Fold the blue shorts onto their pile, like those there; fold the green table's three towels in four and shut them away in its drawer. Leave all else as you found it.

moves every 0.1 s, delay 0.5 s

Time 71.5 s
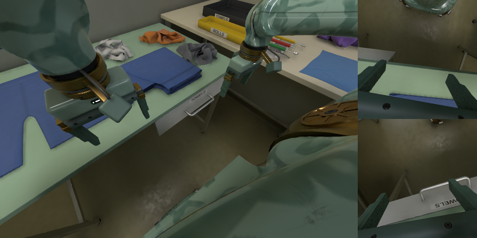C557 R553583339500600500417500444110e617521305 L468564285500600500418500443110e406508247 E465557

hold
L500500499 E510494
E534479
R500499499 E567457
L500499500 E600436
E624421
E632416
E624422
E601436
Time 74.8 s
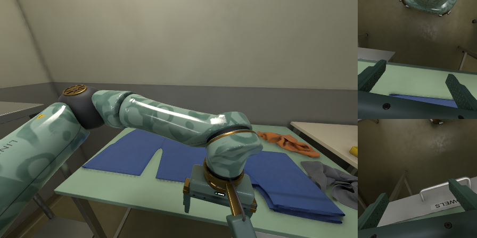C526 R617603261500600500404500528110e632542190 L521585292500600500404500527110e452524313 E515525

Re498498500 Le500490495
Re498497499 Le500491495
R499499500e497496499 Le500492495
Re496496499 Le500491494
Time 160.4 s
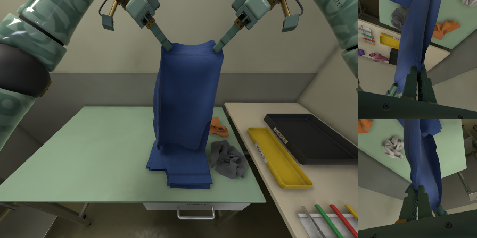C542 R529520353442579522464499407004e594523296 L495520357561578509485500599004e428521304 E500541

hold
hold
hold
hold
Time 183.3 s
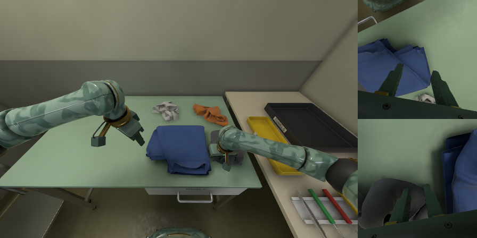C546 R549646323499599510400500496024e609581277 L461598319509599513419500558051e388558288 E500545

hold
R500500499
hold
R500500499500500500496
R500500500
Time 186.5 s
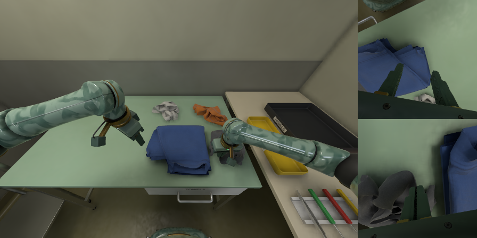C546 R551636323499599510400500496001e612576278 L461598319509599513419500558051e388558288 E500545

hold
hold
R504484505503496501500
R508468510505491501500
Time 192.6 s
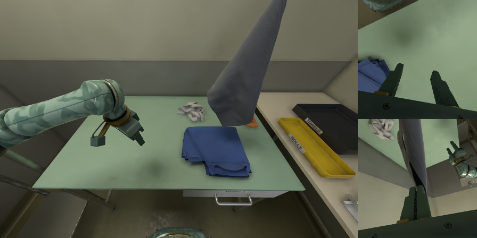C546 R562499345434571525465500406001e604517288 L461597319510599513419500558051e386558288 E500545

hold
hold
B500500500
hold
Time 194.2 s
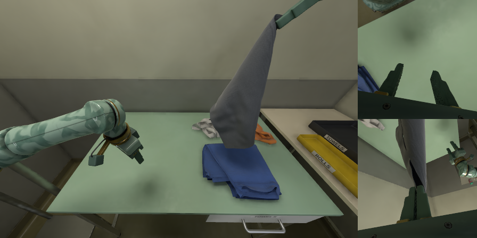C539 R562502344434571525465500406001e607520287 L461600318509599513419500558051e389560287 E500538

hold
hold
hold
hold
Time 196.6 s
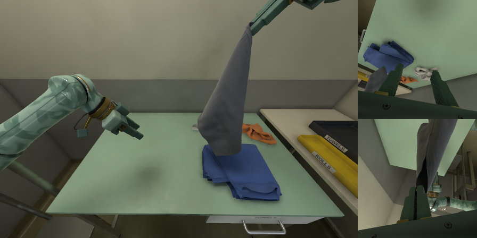C539 R544504341440578518522537410001e597520293 L465579332553582520456507590051e384566281 E500538

R488501497507489496500e496496500 L503485509505509492500
R488501497507490496500e496495500 L503486508505508493500
R493500498505494497500e496498501 L502491505503505495500
hold
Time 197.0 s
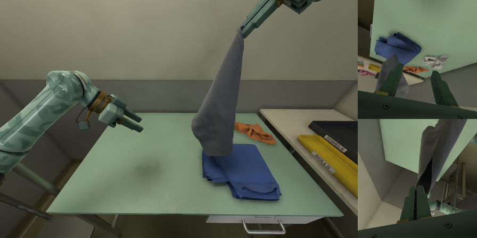C539 R539506341442580516538544419001e594520295 L466573336565574517470505595051e387569282 E500538

hold
hold
hold
hold
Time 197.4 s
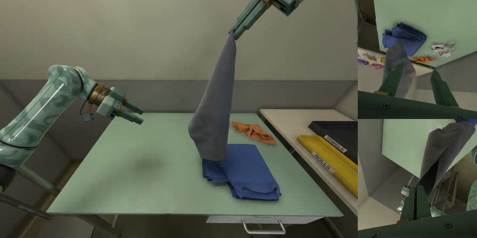C539 R533507340444582516552549431001e591519296 L468568341575565513483501599051e390570285 E500538

hold
hold
hold
hold
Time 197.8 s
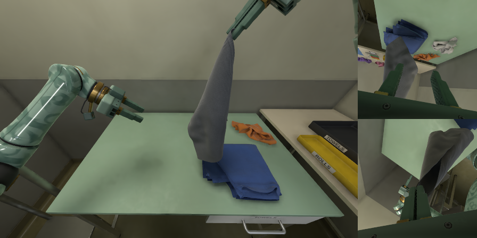C539 R533507340445582516554550432001e591518296 L468567341576564512484500599051e390571285 E500538

hold
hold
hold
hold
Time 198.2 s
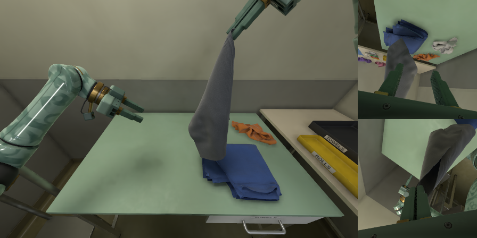C539 R533507340445582516554550432001e591518296 L468567341576564512484500599051e390571285 E500538

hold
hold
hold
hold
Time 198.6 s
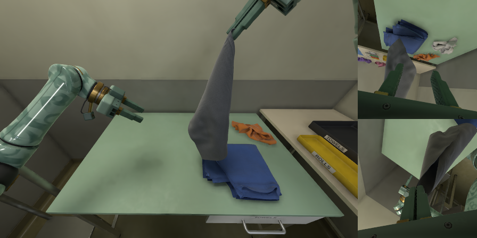C539 R533507340445582516554550432001e591518296 L468567341576564512484500599051e390571285 E500538

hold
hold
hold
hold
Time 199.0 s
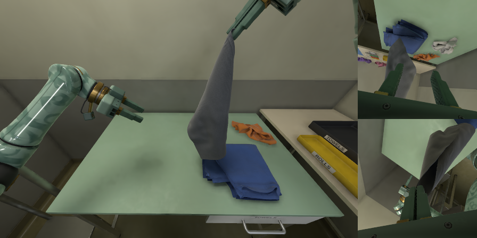C539 R533507340445582516554550432001e591518296 L468567341576564512484500599051e390571285 E500538

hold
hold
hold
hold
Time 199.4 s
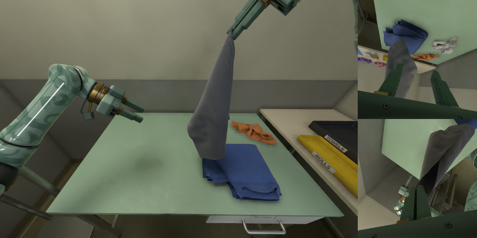C539 R533507340445582516554550432001e591518296 L468567341576564512484500599051e390571285 E500538

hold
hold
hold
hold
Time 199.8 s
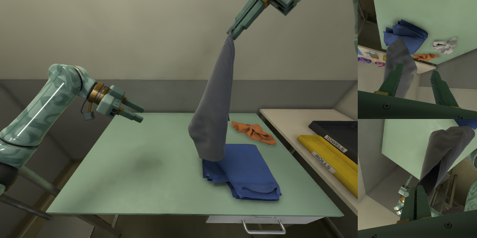C539 R533507340445582516554550432001e591518296 L468567341576564512484500599051e390571285 E500538

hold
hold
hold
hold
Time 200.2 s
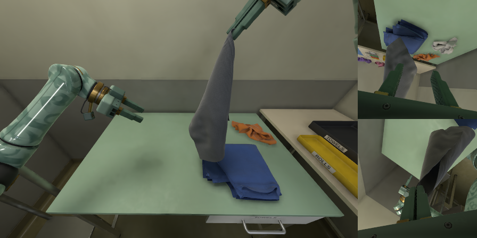C539 R533507340445582516554550432001e591518296 L468567341576564512484500599051e390571285 E500538

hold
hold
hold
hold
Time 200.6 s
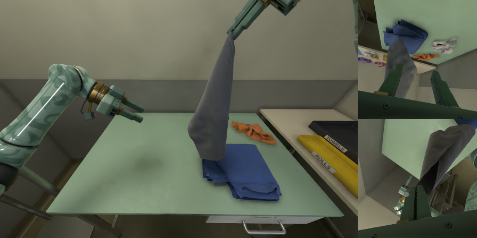C539 R533507340445582516554550432001e591518296 L468567341576564512484500599051e390571285 E500538

R499500500497507500500
R498501500493514500500
R498501500492518501500
R498501501492518501500
R498502501492518501500
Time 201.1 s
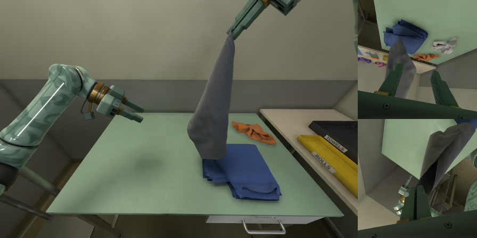C539 R533507340445582516554550432001e591518296 L468567341576564512484500599051e390571285 E500538

R498502501491518501500
R498501501491518501500
R498501501492518501500
R498501501492518500500
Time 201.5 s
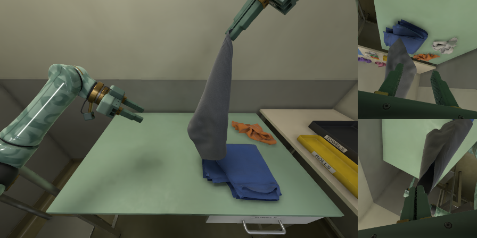C539 R532507340447583519541544420001e592517295 L468567341576564512484500599051e390571285 E500538

R498501501492518500500
R498501501492518501500
R498501501492518501500
R498501501491518501500
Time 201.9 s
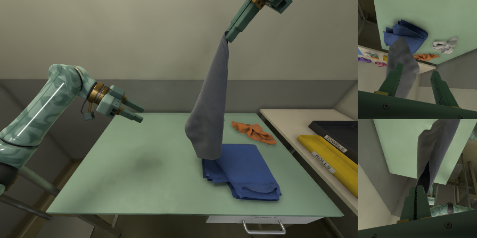C539 R531508341452585521517533407001e592514293 L468567341576564512484500599051e390571285 E500538

R497501501492517501500
R497501501492517501500
R498501501492518501500
R499501501492518500500
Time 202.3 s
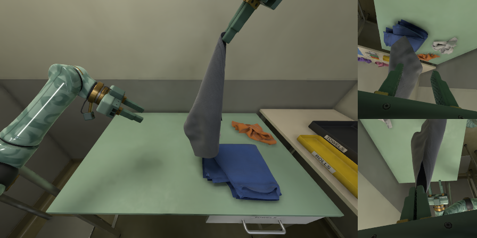C539 R530509342457587523488520403001e591509292 L468567341576564512484500599051e390571285 E500538

R498501501491518500500
R498501501491518501500
R498501501492518501500
R499501501494518502500
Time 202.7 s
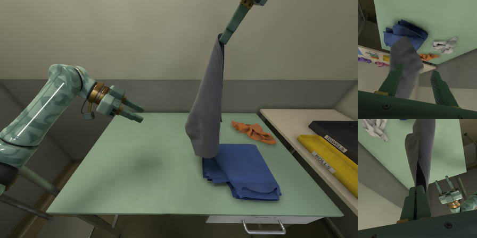C539 R529510343462590522463507407001e589506290 L468567341576564512484500599051e390571285 E500538

R498501501495518503500
R498501501496519503500
R498501502496519503500
R498501502496518503500
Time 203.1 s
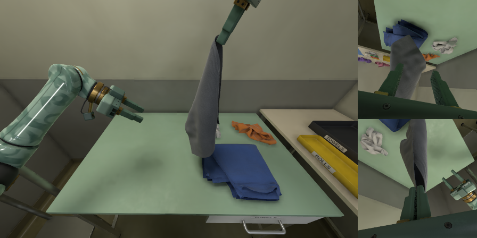C539 R528510343466592520443497418001e586503289 L468567341576564512484500599051e390571285 E500538

R498501501496518503500
R498501501496519503500
R498501501496519503500
R498501502496519503500
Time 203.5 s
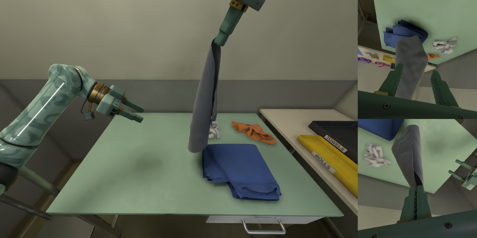C539 R527511344468593521423488437001e585500288 L468567341576564512484500599051e390571285 E500538

R498501502496519503500
R498500502496518503500
R499500501496518503500
R498501501496519503500
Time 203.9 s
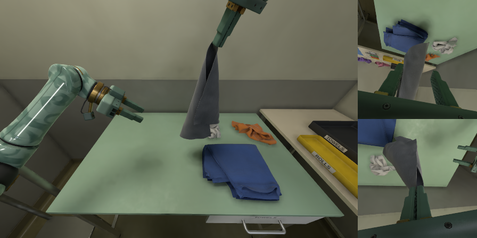C539 R527512345471593524409480465001e584498287 L468567341576564512484500599051e390571285 E500538

R498501502496519503500
R498501502496519503500e495498500
R498501502496518503500e496502503
R499501502496518503500
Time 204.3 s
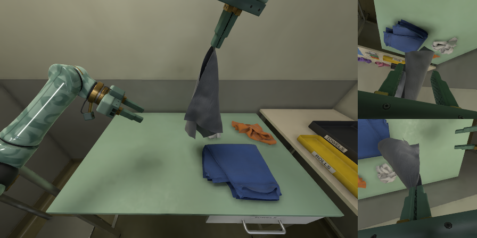C539 R526512346473593525404475489001e583496286 L468567341576564512484500599051e390571285 E500538

R499501502496518503500
R498500502496519503500e494500501
R498501502496519503500
R498501502496519503500e494501502
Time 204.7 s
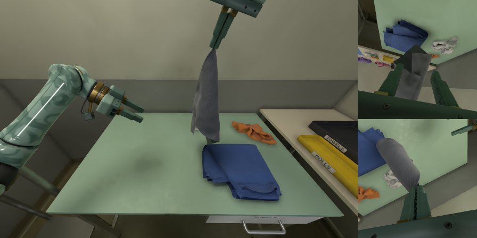C539 R525513347476593526406471517001e581494285 L468567341576564512484500599051e390571285 E500538

R498500502497518503500e494503504
R498501502497518503500
R499501502496518503500
R499499501498511502500
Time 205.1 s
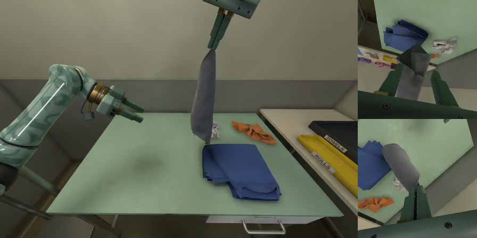C539 R524514349479594526417469547001e578494286 L468567341576564512484500599051e390571285 E500538

hold
R501499499500501500500
R501500499
hold
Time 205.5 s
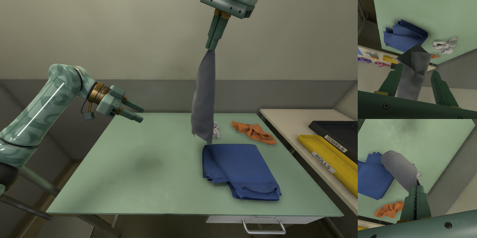C539 R523514350482595526432469567001e576495287 L468567341576564512484500599051e390571285 E500538

hold
hold
hold
hold
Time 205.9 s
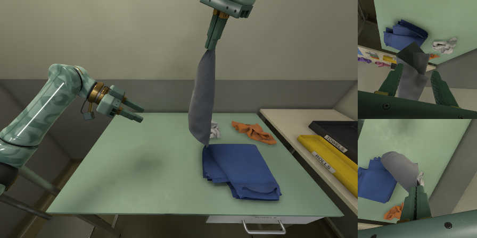C539 R523514350483595526440469574001e575494287 L468567341576564512484500599051e390571285 E500538

hold
hold
hold
hold
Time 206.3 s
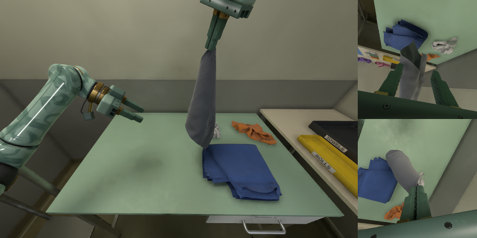C539 R523514350483595526440469574001e575494287 L468567341576564512484500599051e390571285 E500538

hold
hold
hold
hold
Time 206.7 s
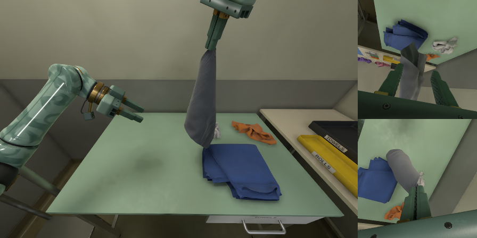C539 R523514350483595526440469574001e575494287 L468567341576564512484500599051e390571285 E500538

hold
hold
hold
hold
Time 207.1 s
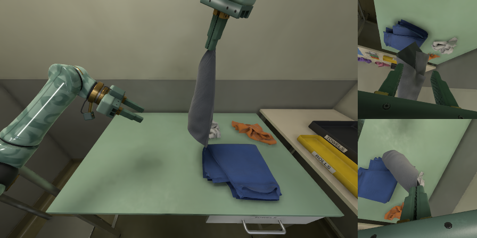C539 R523514350483595526440469574001e575494287 L468567341576564512484500599051e390571285 E500538

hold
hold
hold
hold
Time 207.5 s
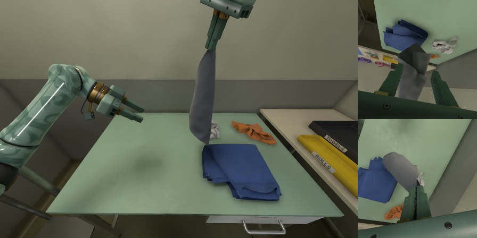C539 R523514350483595526440469574001e575494287 L468567341576564512484500599051e390571285 E500538

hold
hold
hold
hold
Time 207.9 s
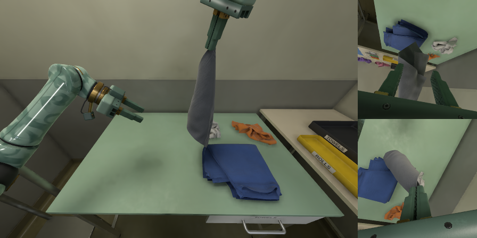C539 R523514350483595526440469574001e575494287 L468567341576564512484500599051e390571285 E500538

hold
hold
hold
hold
